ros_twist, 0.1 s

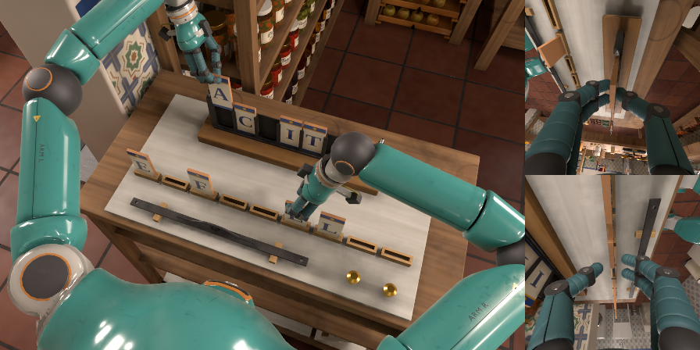R 419 -46 149, 0 34 -94, -100 -1 0, 26, tips 0 -22 145, 12 21 147, -12 21 146. L 609 223 239, -8 -35 -93, 100 0 -9, 2, tips 0 10 145, 12 -8 147, -12 -9 147. Base. Camera 27 -136 941, 46 20 -86, 36 -93 -2

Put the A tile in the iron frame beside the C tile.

right_twist: {linear: {x: 0.000, y: 0.000, z: 0.000}, angular: {x: 0.00, y: 0.00, z: 0.00}}
right_gripper: {position: 0.026}
right_thumb: {thumb_x: 0.000, thumb_y: 0.000, thumb_z: 0.000}
right_index: {index_x: 0.000, index_y: 0.000, index_z: 0.000}
right_middle: {middle_x: 0.000, middle_y: 0.000, middle_z: 0.000}
left_twist: {linear: {x: 0.000, y: 0.000, z: 0.000}, angular: {x: 0.00, y: 0.00, z: 0.00}}
left_gripper: {position: 0.000}
left_thumb: {thumb_x: 0.000, thumb_y: 0.000, thumb_z: 0.000}
left_index: {index_x: 0.000, index_y: 0.000, index_z: 0.000}
left_middle: {middle_x: 0.000, middle_y: 0.000, middle_z: 0.000}
cmd_vel: {linear: {x: 0.000, y: 0.000}, angular: {z: 0.00}}
